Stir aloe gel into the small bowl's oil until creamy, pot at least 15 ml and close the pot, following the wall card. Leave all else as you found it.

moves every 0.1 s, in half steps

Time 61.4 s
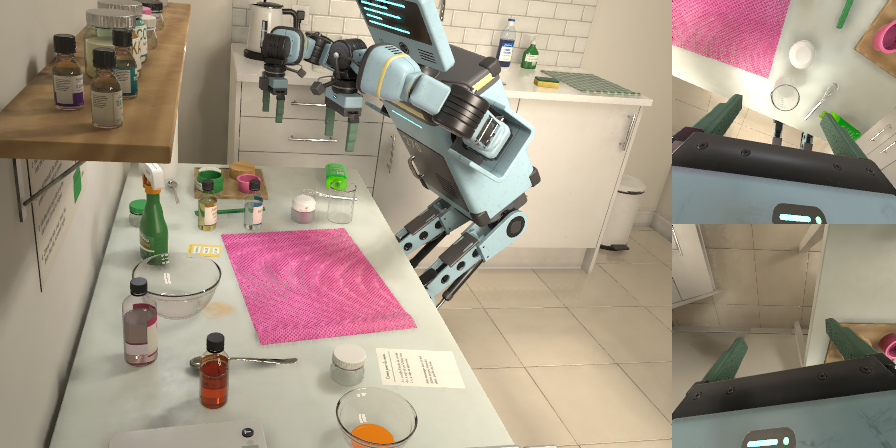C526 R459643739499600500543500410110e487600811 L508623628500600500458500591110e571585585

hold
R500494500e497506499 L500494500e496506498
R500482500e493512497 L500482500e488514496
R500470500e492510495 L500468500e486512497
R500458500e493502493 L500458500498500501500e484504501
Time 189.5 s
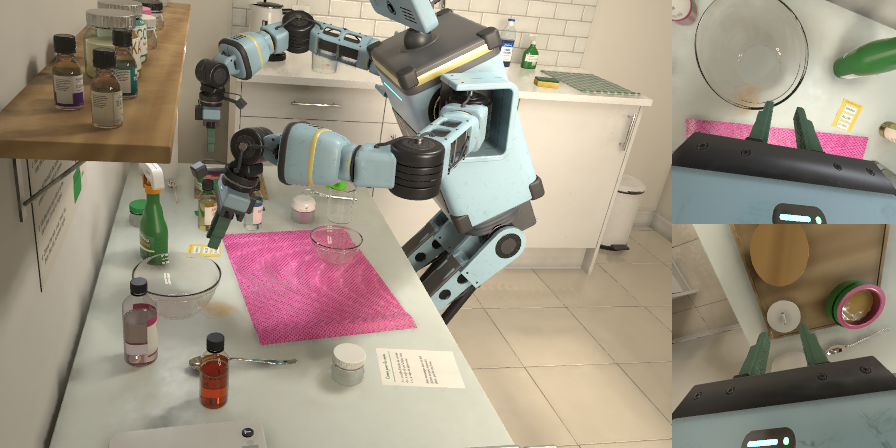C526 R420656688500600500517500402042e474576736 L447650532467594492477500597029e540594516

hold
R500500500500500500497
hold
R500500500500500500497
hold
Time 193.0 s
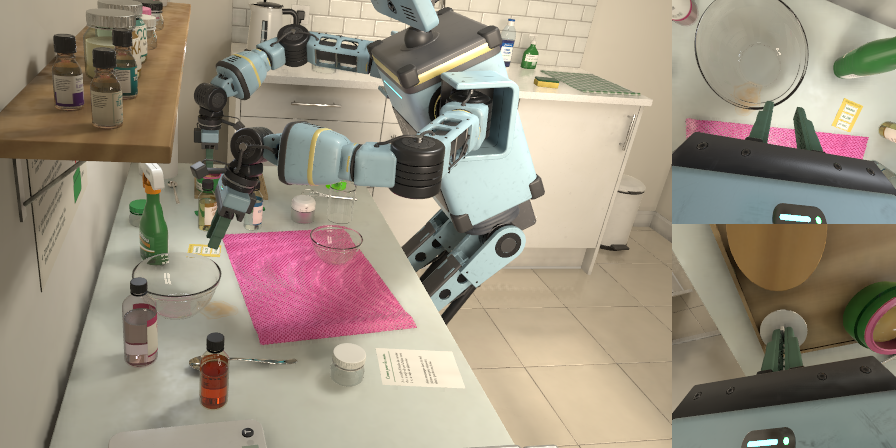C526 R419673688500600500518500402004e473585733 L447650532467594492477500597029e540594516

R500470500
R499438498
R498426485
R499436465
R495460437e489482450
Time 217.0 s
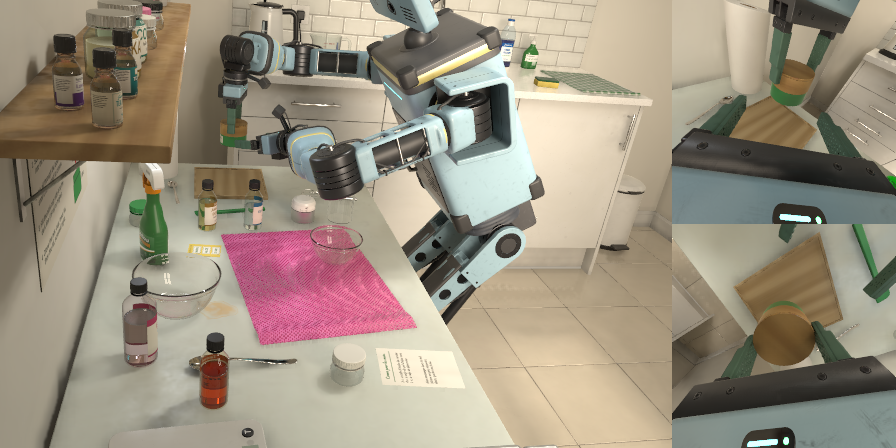C526 R438636681499600500495500400074e477597746 L451638666433525570572500569099e506612552

R506488510 L471506552
L466516543
L465514541
L466514543
L467514542
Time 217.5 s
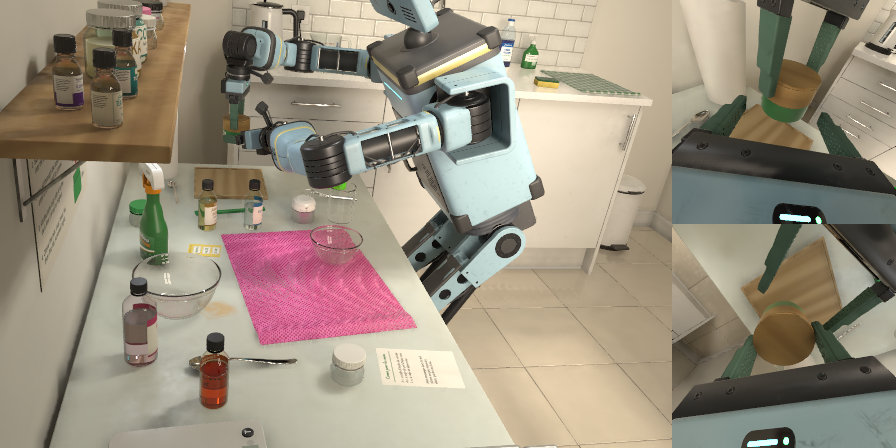C526 R439634683500600500495500400074e478596747 L442641679438525574577500564099e501613565

L466516540
L467514538e489500550
L480508525
R500500500
hold
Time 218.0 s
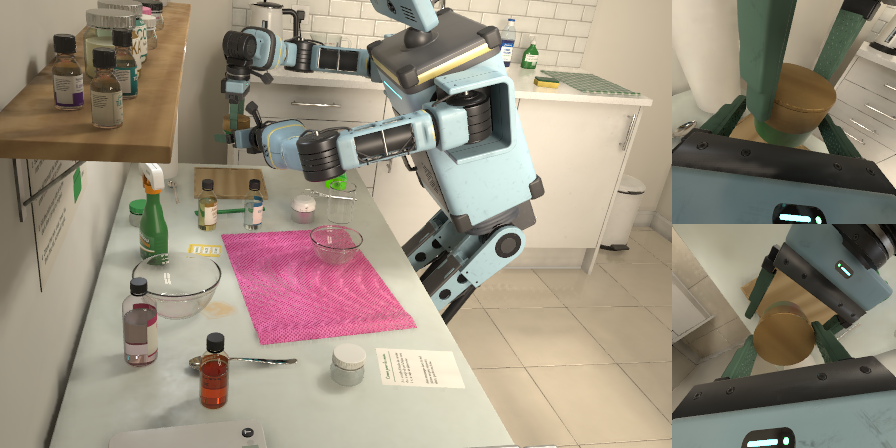C526 R439634683500600500495500400074e478596747 L436644686438525574577500564099e499614575

hold
hold
L500500500500500500460
L500500500500500500460
L500500500500500500460
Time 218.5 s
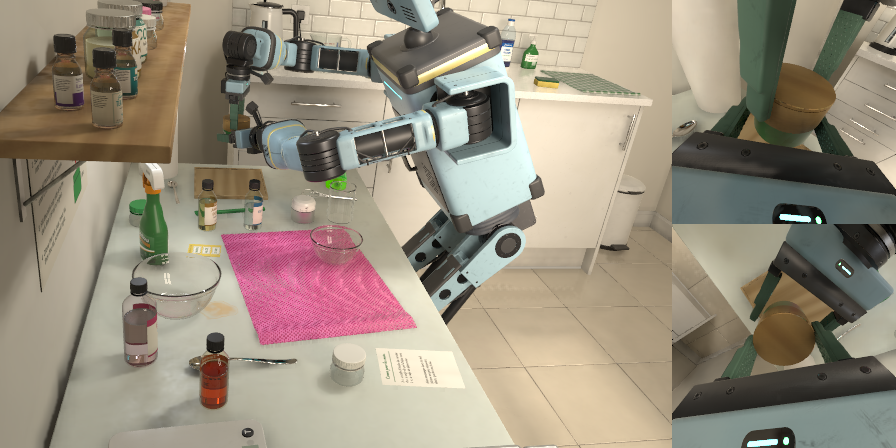C526 R439634683500600500495500400074e478596747 L436644686438525574577500564077e499614575

L500500500500500500460
L499500498500500500490
L499500498500500500490
L499500498500500500490
hold
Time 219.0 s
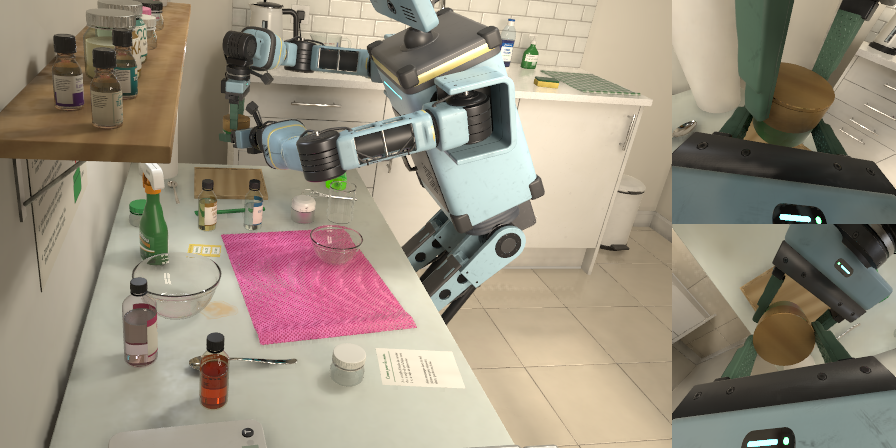C526 R439634682499600500494500400074e478596747 L436644686438525574577500564072e499614575

hold
hold
hold
R501500502500522500500
R501500502500542500500
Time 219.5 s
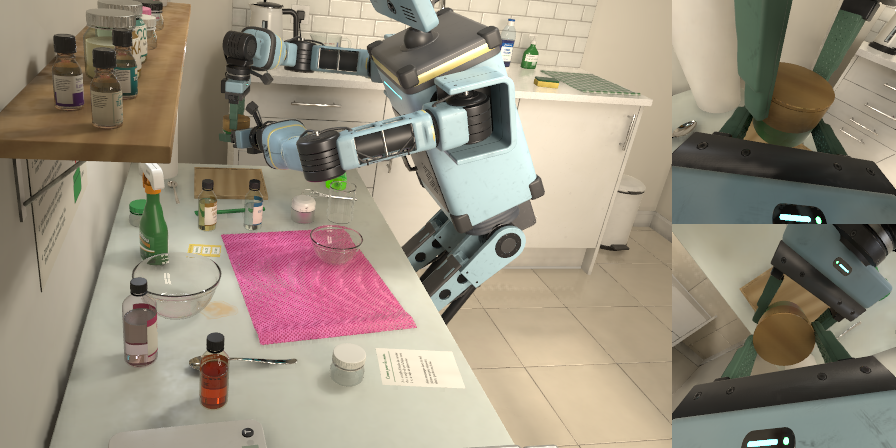C526 R439634682499600500488499401074e478596747 L436644686438525574577500564072e499614575

R501498502502550499500
R500498500502552499500
R500500500500552500500
R501500502500552500500
R501498502500550500500e499498498
